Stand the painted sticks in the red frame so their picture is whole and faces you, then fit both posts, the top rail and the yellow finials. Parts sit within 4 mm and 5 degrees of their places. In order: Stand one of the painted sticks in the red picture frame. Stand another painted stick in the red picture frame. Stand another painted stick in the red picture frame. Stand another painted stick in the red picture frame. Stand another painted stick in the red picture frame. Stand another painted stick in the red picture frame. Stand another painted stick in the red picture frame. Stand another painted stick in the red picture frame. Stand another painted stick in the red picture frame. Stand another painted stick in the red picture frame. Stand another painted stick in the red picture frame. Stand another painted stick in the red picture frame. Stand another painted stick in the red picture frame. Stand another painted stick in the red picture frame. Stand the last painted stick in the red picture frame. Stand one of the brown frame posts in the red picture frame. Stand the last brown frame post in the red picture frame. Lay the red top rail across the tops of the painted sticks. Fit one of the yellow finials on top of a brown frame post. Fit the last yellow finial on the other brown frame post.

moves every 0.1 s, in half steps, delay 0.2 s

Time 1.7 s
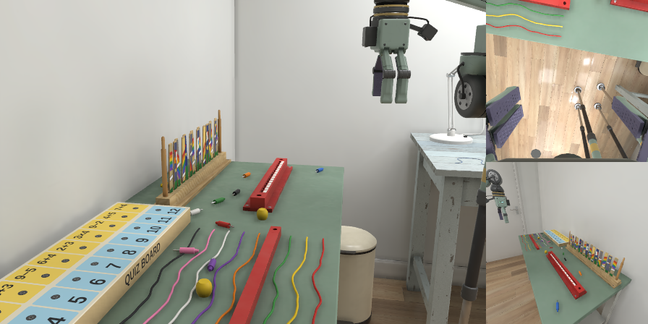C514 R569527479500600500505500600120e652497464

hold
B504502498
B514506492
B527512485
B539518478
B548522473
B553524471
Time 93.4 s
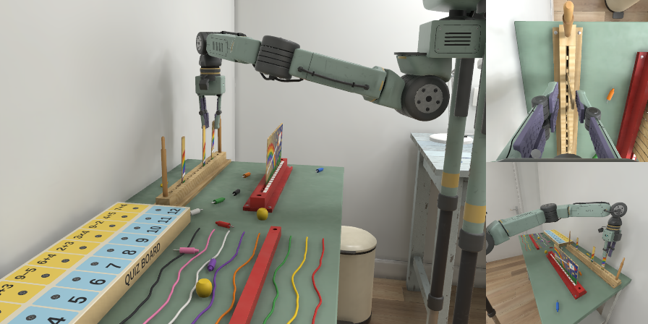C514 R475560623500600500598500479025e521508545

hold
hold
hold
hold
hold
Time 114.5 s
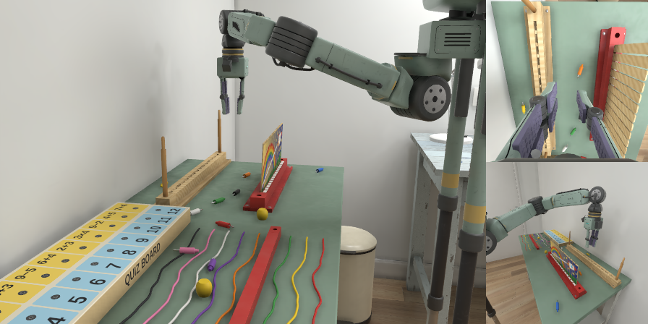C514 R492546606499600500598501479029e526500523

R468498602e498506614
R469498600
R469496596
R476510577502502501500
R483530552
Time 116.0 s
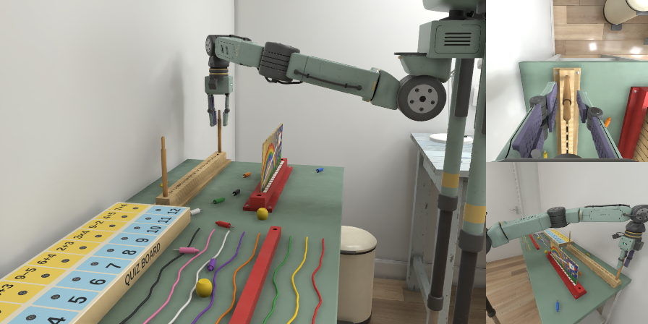C514 R480562646500600500598500478029e524511567

hold
hold
hold
hold
hold
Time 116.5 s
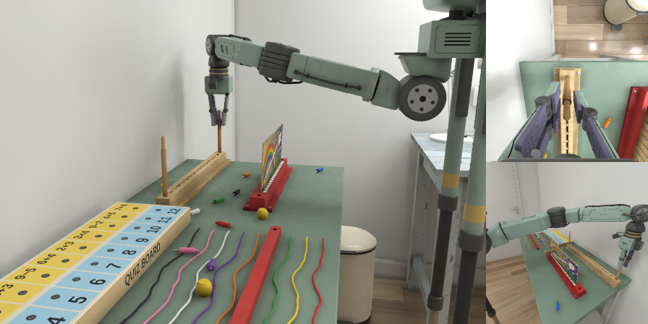C514 R480562646500600500598500478015e524511567

hold
hold
R500498500
R500486500
R500468500
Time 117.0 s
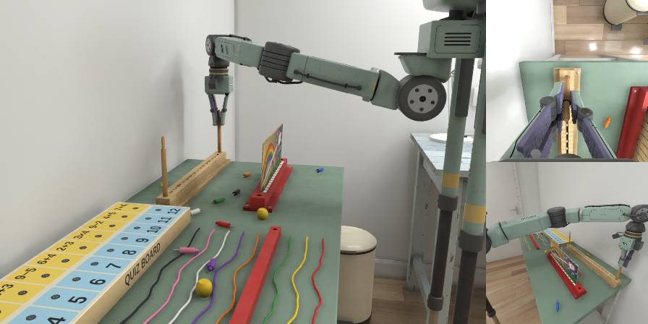C514 R480562646500600500598500478009e524511567

R500444500
R503432499
R514444493e509468495
R531468486e499472473
R555488472e490478440
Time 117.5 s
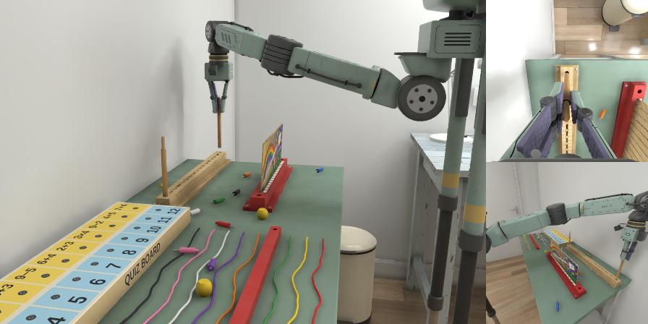C514 R481549646500600501598500478009e526507569

R575500462e488484422
R586504456e492484417
R592504454
R594504453
R592504452e502488437
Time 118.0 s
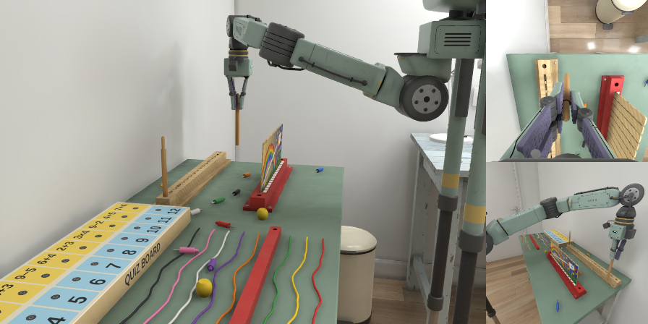C514 R499547637499600501598501478009e524501553

R592504452e507484442
R591504456e508486449
R585510460e504502458
R569514466e493528472
R543522478e488536483
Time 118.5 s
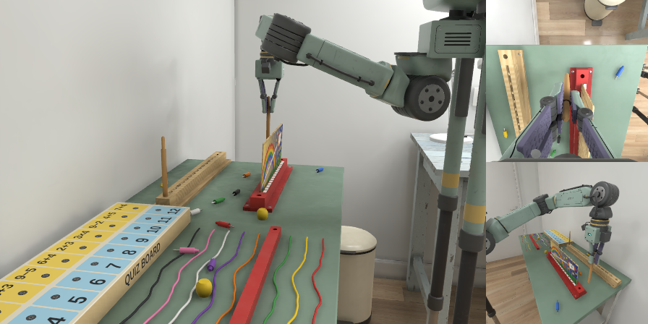C514 R523549624499600501598501478009e525497535

R519526491
R505518498
R502506501
hold
R500500500
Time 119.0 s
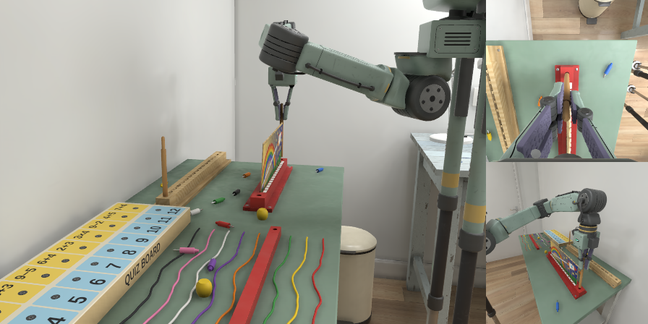C514 R531553620500600500598500478009e524503531

hold
R500504500
R501506498
R501510498
R500510500
R500510500
R500508500
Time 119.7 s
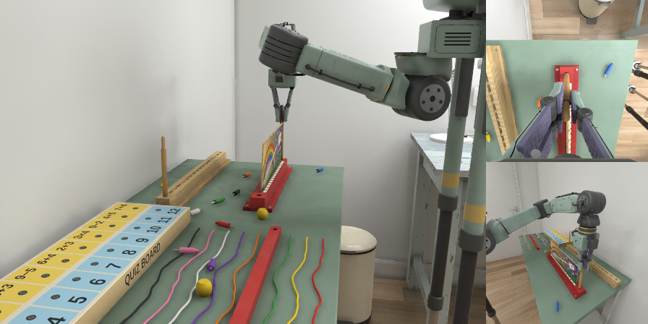C514 R531555620500600500598500478009e524503530

hold
hold
hold
R500512500
R500522500
R500526500
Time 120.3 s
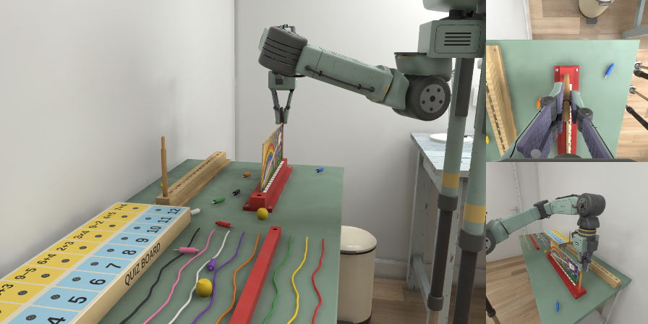C514 R531556620500600500598500478009e523504530

R500522500500498500520
R500514500
hold
hold
hold
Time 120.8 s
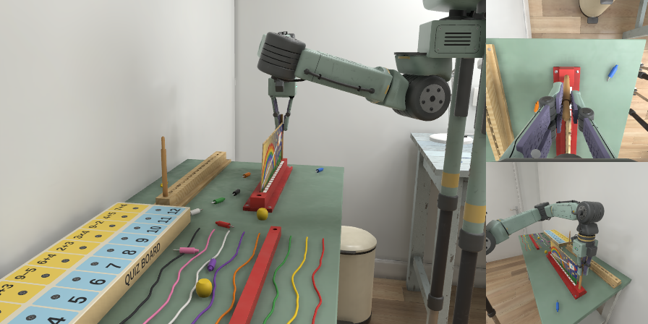C514 R531562620500600500598500479014e522507530

hold
R500496500
R499484502e504488502
R500466500e507478503
R498442499e509470504
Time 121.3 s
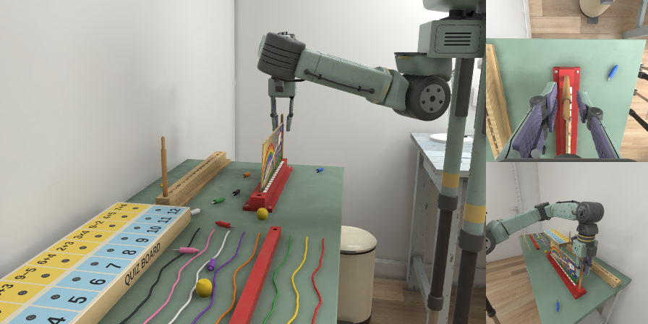C514 R531562620500600500598500479029e522507530

R495428496e511468501
R484442482e510476487
R471468462e509492467
R454488442e509506447
R440496424e511516433
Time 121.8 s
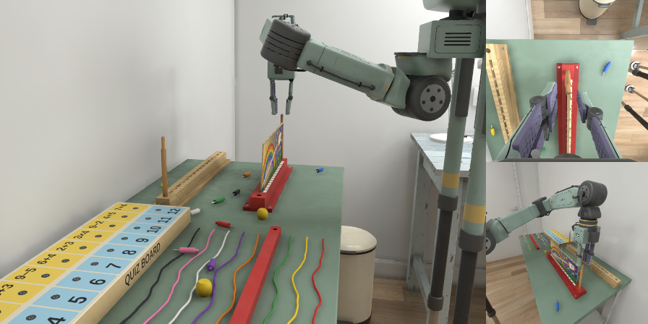C514 R530548619500600500598500479029e525500529

R433498416e515516430
R435498417e518516433
R433498416e520514437
R435500417e521512446
R433500416
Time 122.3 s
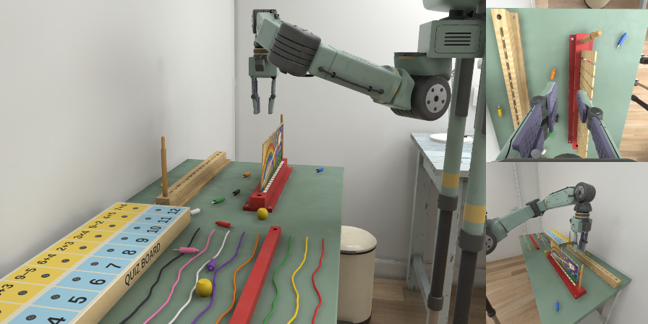C514 R514546599500600501598500479029e528504511

R435500417e521510455
R433498416497500501500e531484457
R435498417e530480463
R435496417e521496468
R433500416e514508474
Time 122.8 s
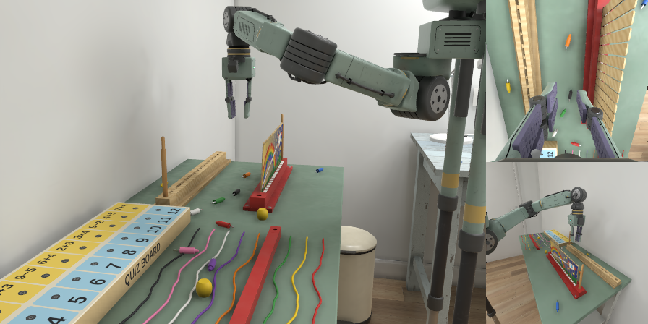C514 R496546576501600500598500479029e535505497

R435500417e512508479
R433498416e509508484
R435498417e504506491
R434500419e502506496
R434498419e500504500
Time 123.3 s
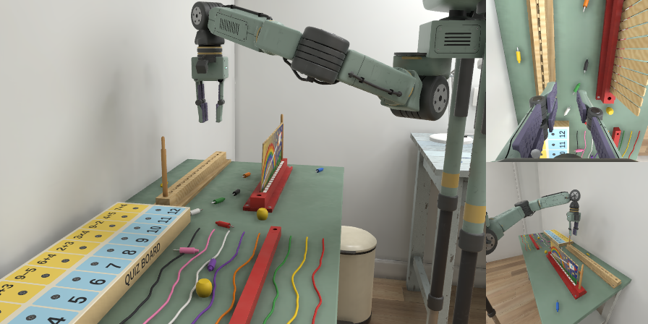C514 R478545554501600500598499479029e539506491

R433498416e492504507
R436500420e490502513
R442506429e489506515
R455520449e488510512
R472540470e493520501
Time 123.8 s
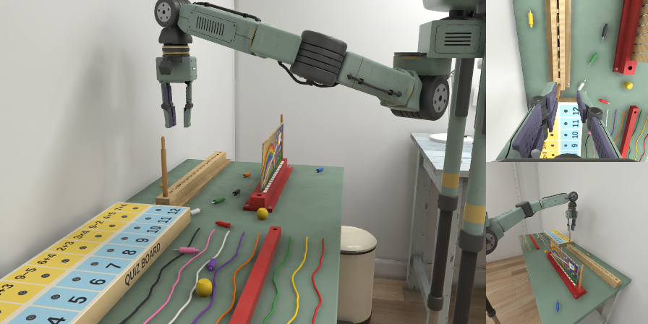C514 R460545531501600500598499479029e537508492

R486558487e498528490
R496564498e503532484
R499556502e504528486
R499542502e502520492
R500522500
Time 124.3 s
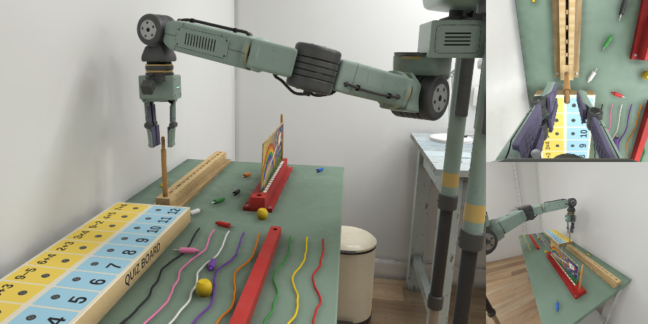C514 R453556523500600500598500479029e536513492

hold
hold
hold
R499500502500500500471
hold
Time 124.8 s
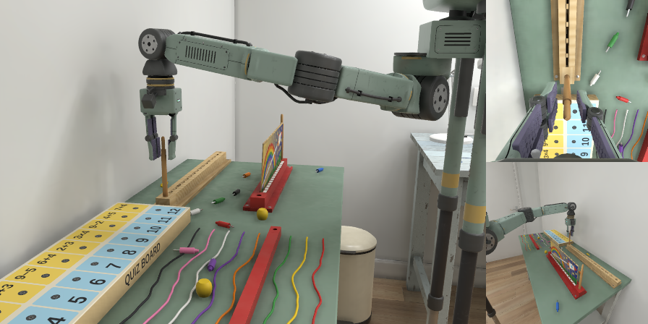C514 R453562523500600500598500479029e536516491

hold
hold
hold
hold
hold
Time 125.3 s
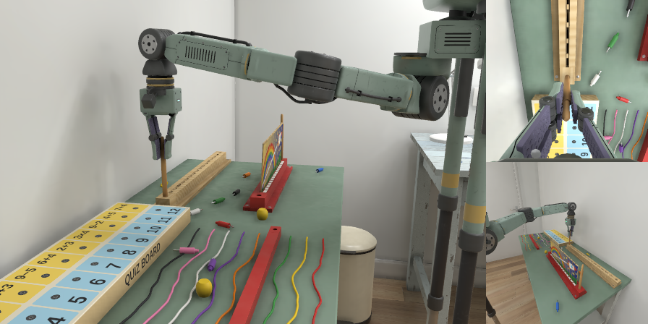C514 R453562523500600500598500479010e536516491

hold
R500492500
R500476500
R500456500
R500436500
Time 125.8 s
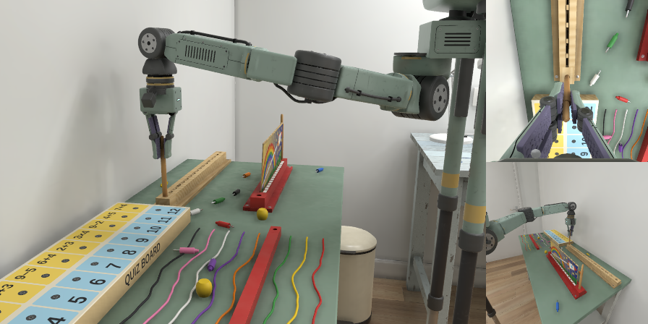C514 R453561523500600500598500479009e536516491

R509434500
R524454500e516474490
R548478500e532484464
R575496504e546496444
R595502504e560498433
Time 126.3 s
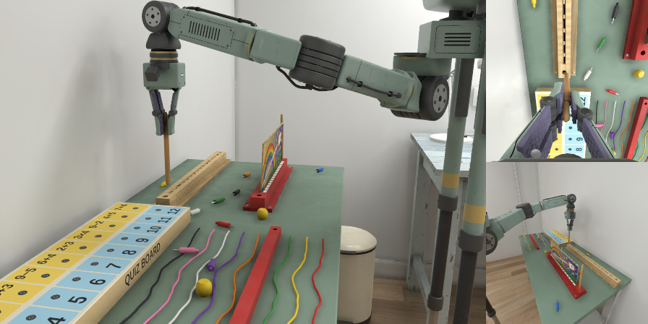C514 R457547523499600499598500479009e537510491

R602504503e571480436
R604504504e574474444
R603504506e569486450
R603506506e566498453
R606506505e567502456
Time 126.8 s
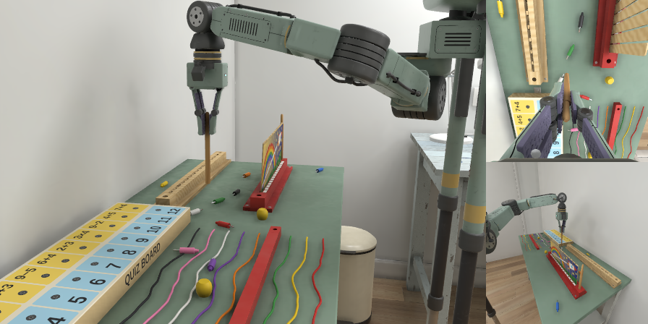C514 R482548524499600499598501479009e554506475

R598508503e564504461
R586510504e556504469
R560516503e539508478
R532524502e519514487
R513524501e509514491
